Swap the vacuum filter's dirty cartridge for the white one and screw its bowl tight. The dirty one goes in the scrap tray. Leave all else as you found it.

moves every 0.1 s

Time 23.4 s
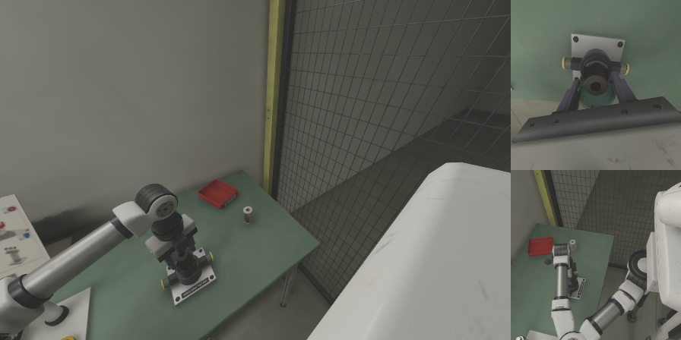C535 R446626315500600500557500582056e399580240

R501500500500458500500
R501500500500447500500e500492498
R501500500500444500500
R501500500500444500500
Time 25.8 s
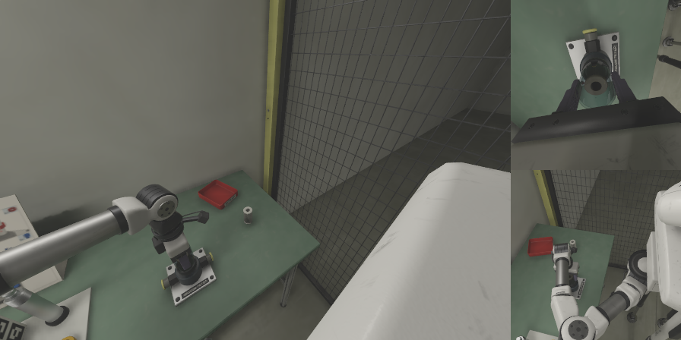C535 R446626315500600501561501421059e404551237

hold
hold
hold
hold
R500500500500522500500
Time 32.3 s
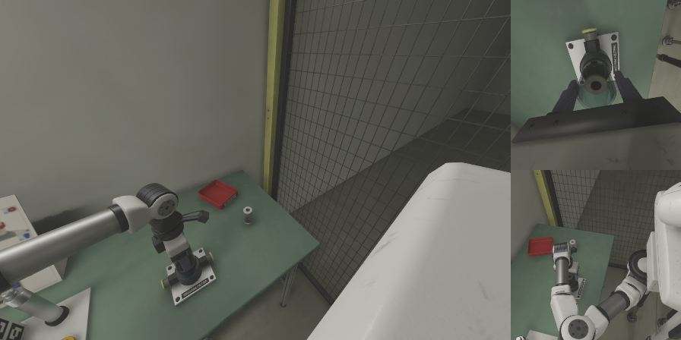C535 R446626315500600500560500420067e404550237

R500500500500503500500
R500500500500522499500e496511499
R500500500500543499500
R500501500500553500500
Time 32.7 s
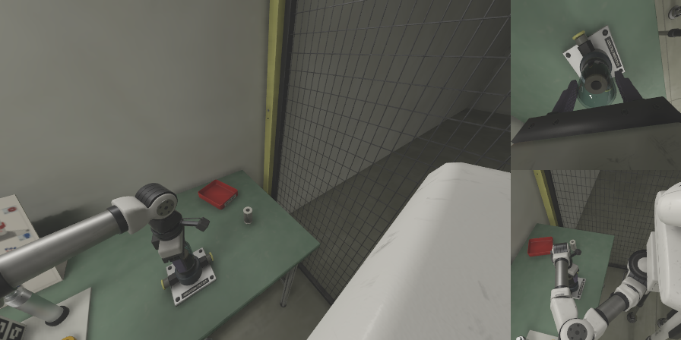C535 R446626315500600500523500403067e403554237

R500501500500555500500
R500500500500556500500
R500500500500556500500e495519501
R500500500500555500500
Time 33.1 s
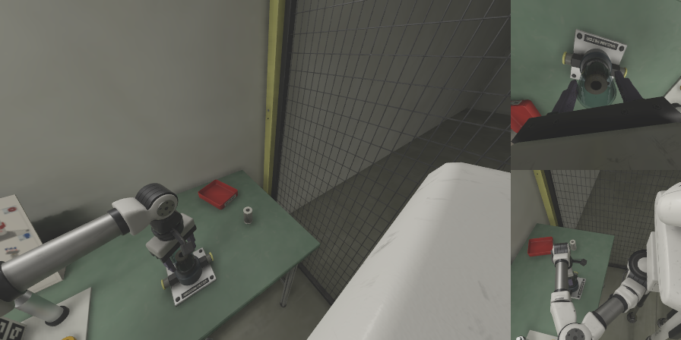C535 R446626315500600500445500417067e401561237

R500500500500555499500
R500500500500555499500
R500500500500555500500
R500500500500555500500
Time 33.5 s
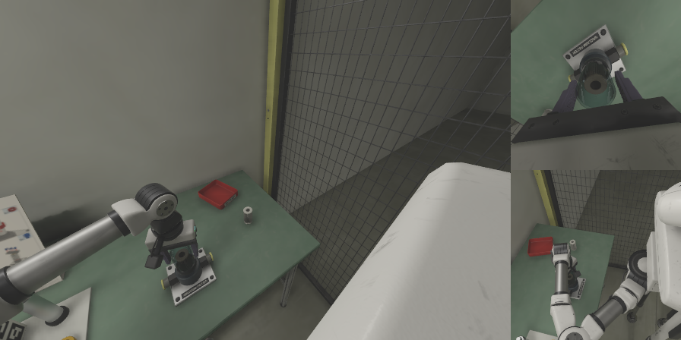C535 R446626315500600500401500483067e400567238

R501500500500556500500
R500500500500556500500
R500500500500555499500e498515501
R500500500500555499500
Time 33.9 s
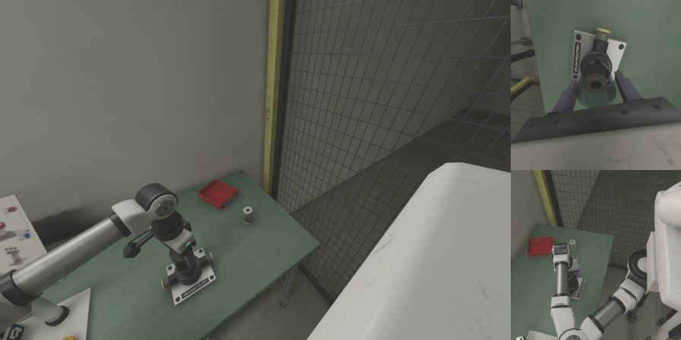C535 R446626315500600500420500560067e399572238

R500500500500555500500
R500500500500555500500
R500500500500555500500
R500500500500555500500
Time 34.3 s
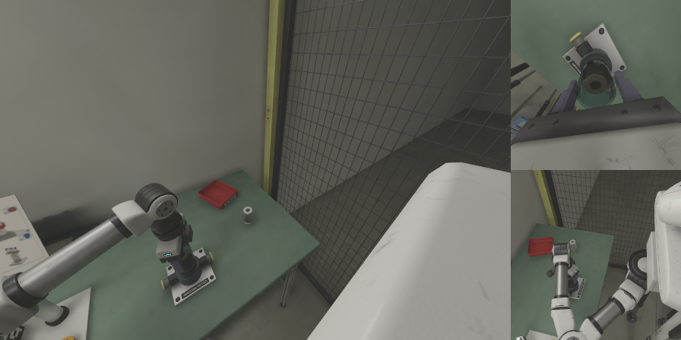C535 R446626315500600500489500599067e399577239

R500500500500556500500
R500500500500556499500e500514503
R500500500500555500500e500501500
R500501500500555500500e501489500
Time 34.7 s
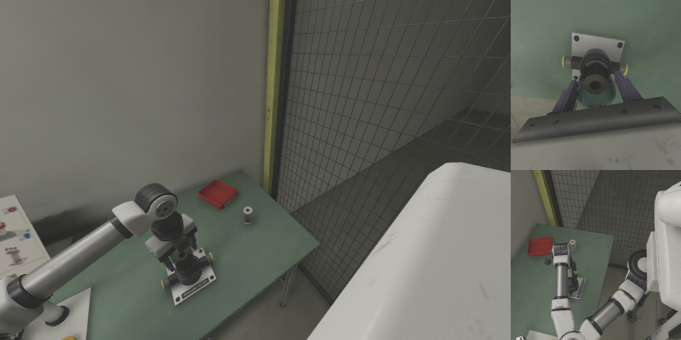C535 R446626315500600500565500576067e399580239

R500500500500551500500
R500500500500532500500
R500500500500512500500
R500500500
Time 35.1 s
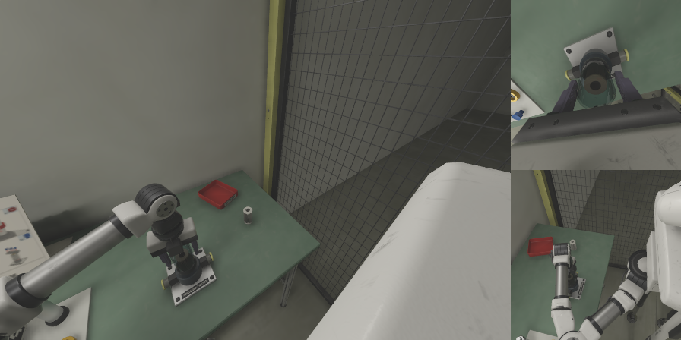C535 R446626315500600500589500545067e399579239

R500500500500500500460
R500500500500500500460
R500500500500500500460
R500500500500500500460
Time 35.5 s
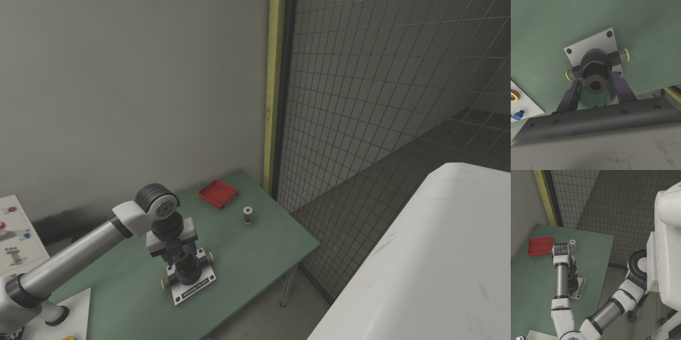C535 R446626315500600500589500545056e399579239

R500500500500500500490
R500500500500500500490
R500500500500500500490
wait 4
R500500500500477500500
R500500500500455500500
R500500500500446500500
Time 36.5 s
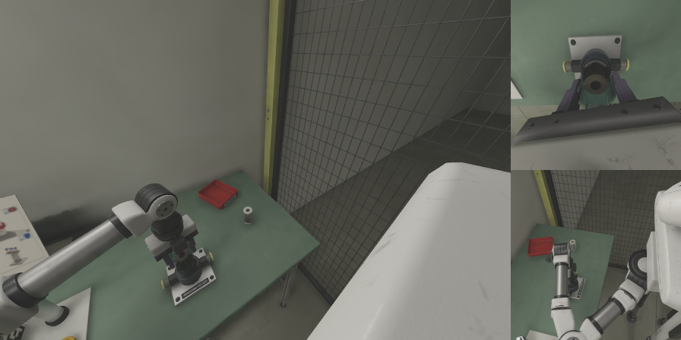C535 R446626315500600500563500578056e399577239

R500500500500445500500
R500500500500445500500
R500500500500445500500
R500500500500445500500
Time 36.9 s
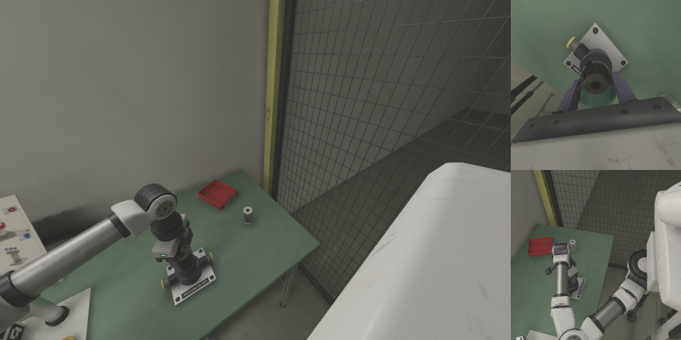C535 R446626315500600500487500599056e399572238

R500500500500445500500
R500500500499445500500
R500500500499445500500
R500500500499445500500e502489500
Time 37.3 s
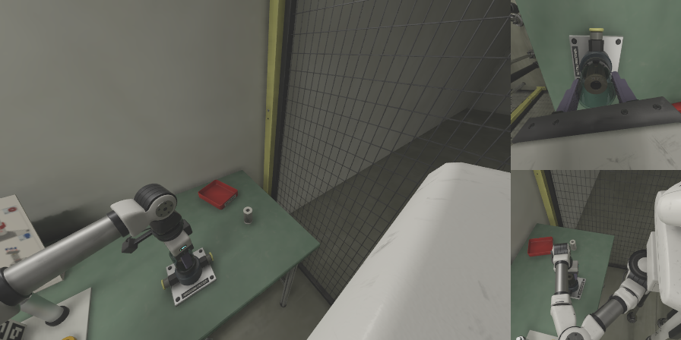C535 R446626315500600501419500559056e400566237

R500500500499445500500
R500500500499445500500
R500500500499445500500
R500500500499445500500
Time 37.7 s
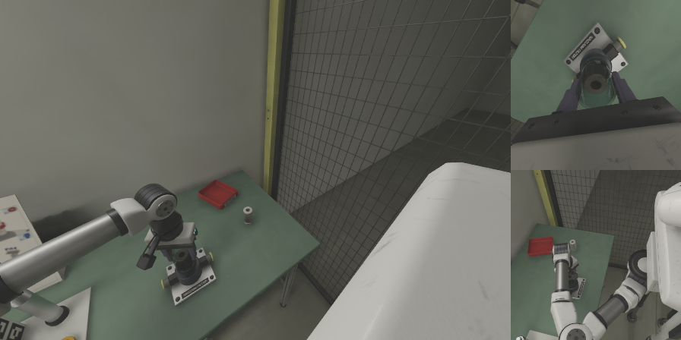C535 R446626315500600501402500482056e401560237

R500499500499445500500
R500499500499445500500e504485501
R500499500499445500500
R500498500499445500500e500499502
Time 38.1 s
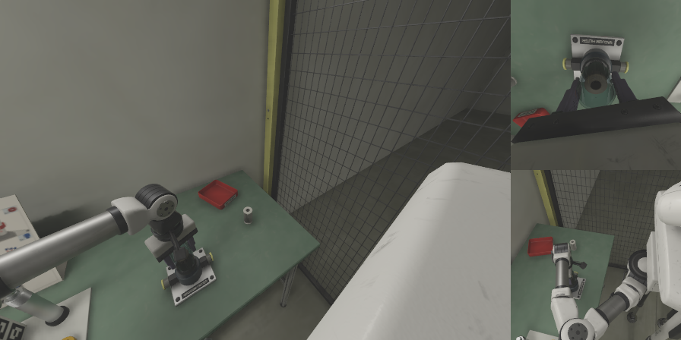C535 R446626315500600501445501417056e403553237

R500498500499445500500e499502501
R500497500499445500500
R500497500499449500500e499501500
R500497500499467500500e496510500
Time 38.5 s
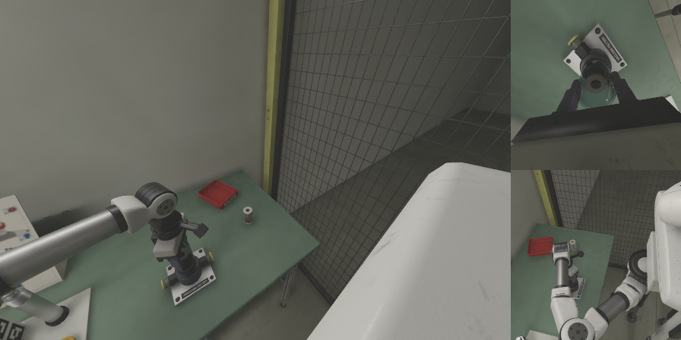C535 R446625315500600500517500401056e403553237

hold
R500500500500498500500
hold
R500498500
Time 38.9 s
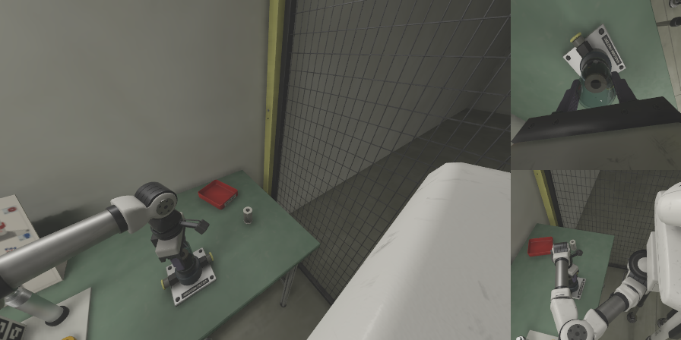C535 R446625315500600500522500402056e403555237

R500486500
R500472500
R500458500e505487496
R498451502e500499500
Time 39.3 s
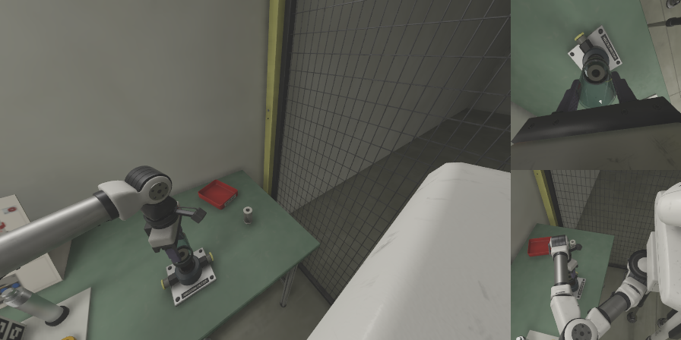C535 R446611315500600500522500402056e404551235

R488459509e499503506
R477475517e499502509
R469501523e497507511
R466523525e495515513
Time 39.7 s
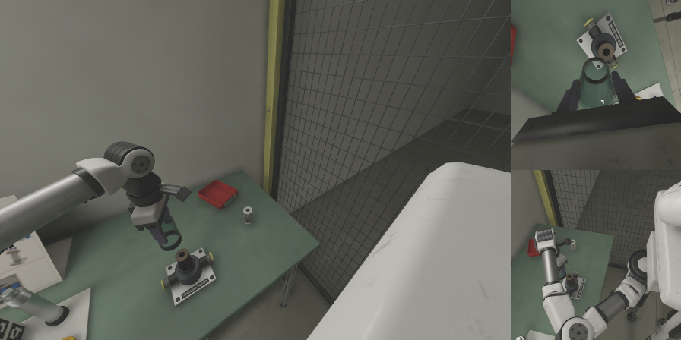C535 R436605322500600500521500402056e403553238

R464534526e494520514
R464535526
R467536525
R470539522
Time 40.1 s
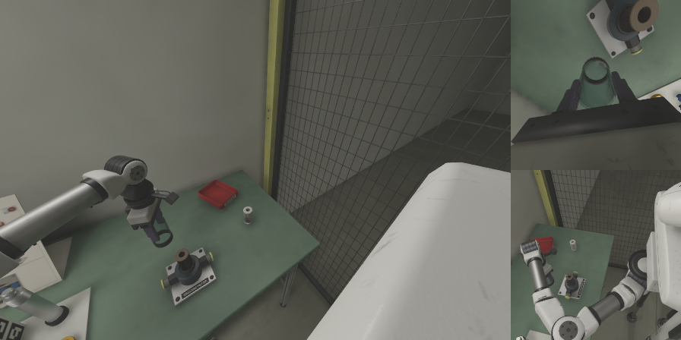C535 R421619333501600499522499402056e401561245

R478542516
R486543510
R493538505
R498531502
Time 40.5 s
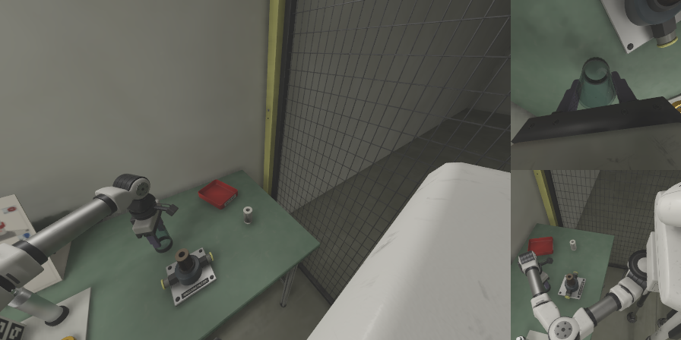C535 R416636337500600500522500402056e400570249

R500522500
R501514500
hold
R500502500
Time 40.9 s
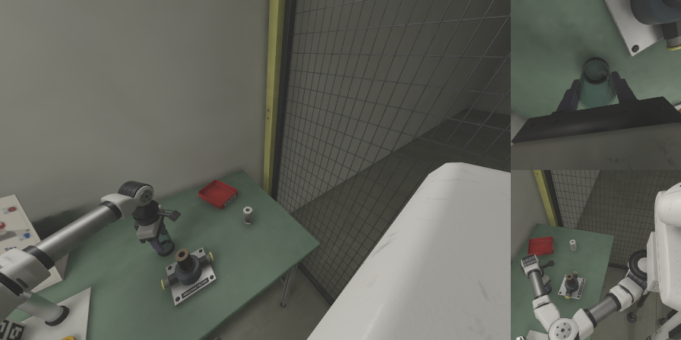C535 R416641337500600500522500402056e399573249

hold
hold
R500500500
hold
hold
hold
R500500500500500500516
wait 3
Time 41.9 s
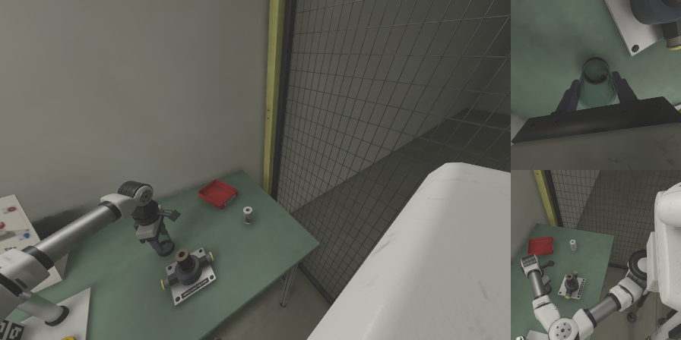C535 R416641337500600500521500402065e399573249

hold
hold
R500495500
R500483500
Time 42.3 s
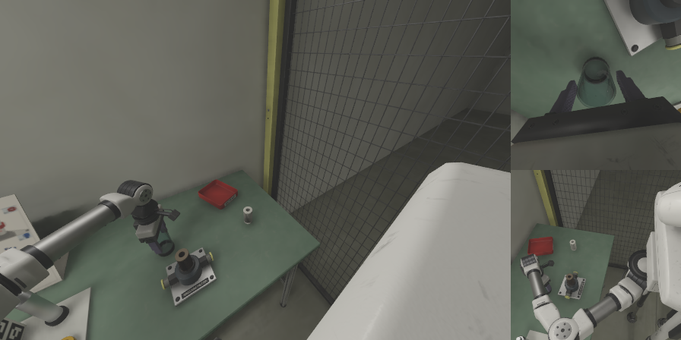C535 R416639337500600500522500402072e400572249

R501469499
R503456498
R509451494
R521458484
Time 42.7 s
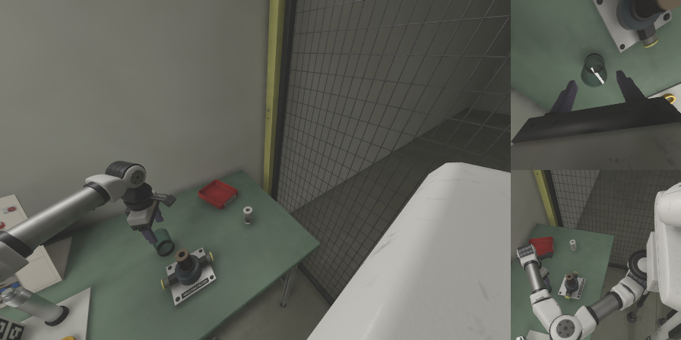C535 R419621335500600500521500402072e401563247

R532471475
R540484470
R544494468500500500484e502494483
R545502468
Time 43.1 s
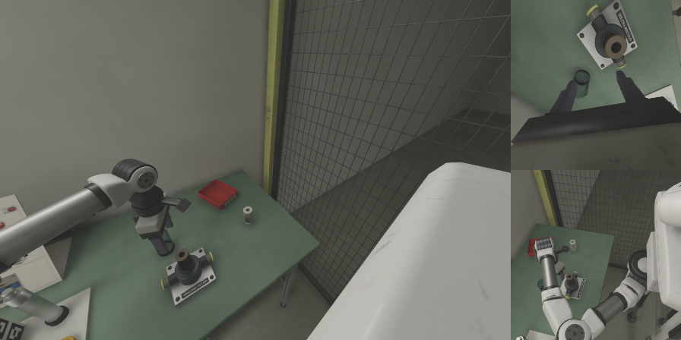C535 R436615322499600501521501402072e402557239

R539510472499500499500
R527524481
R514534490
R506532496
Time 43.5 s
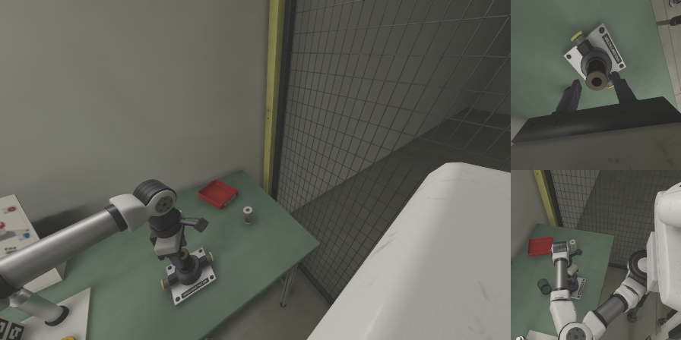C535 R446625315500600500522500402056e402559237

R502522498
R501510499
R500503500
hold
R500500501500500500460
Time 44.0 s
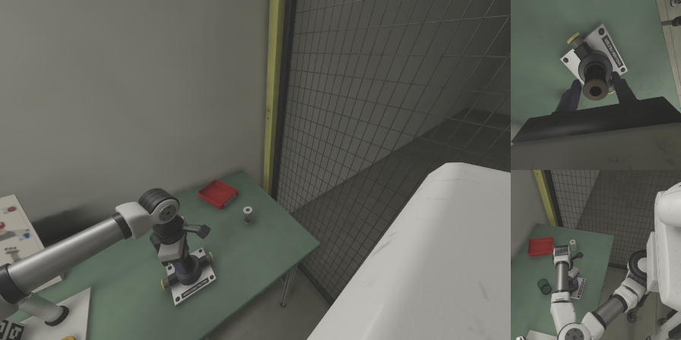C535 R446629315500600500521500402056e401562238

R500500500500500500460
R500500500500500500460
hold
hold
R500500500500500500460
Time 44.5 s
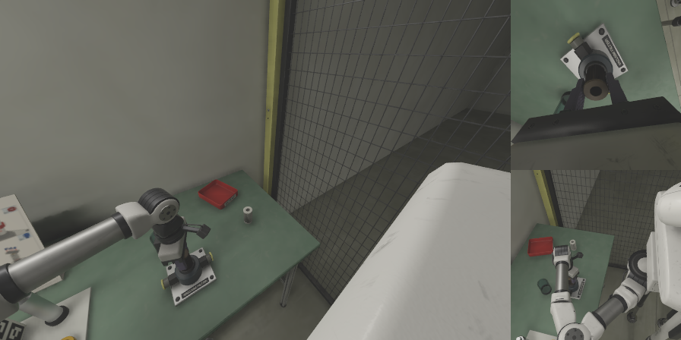C535 R446629315500600500521500402037e401562238

R500500500500500500490
R500500500500500500490
R500500500500500500490
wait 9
R500487500
R500472501e502491497
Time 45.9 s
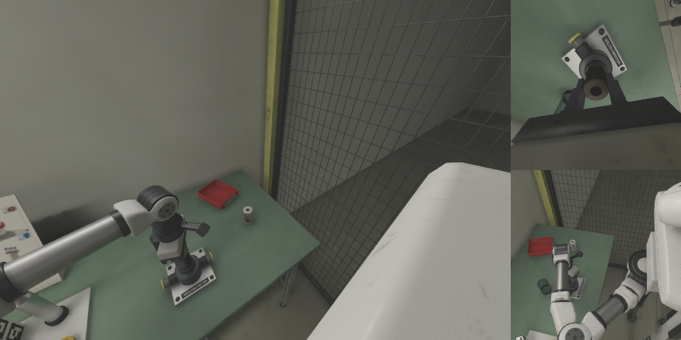C535 R446626315500600500521500402037e401561237

R500459502
R500454506
R501463520
R503477536
